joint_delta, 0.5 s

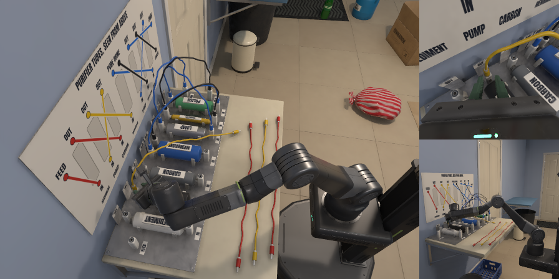R joints -26 57 43 -44 60 72, 836 182 101, 62 -36 -70, -50 -87 1, 25. Torso joints 325. Base. Camera 517 608 999, 11 -60 -79, -99 -17 0

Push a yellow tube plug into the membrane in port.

R508348686618505302500 B500500500
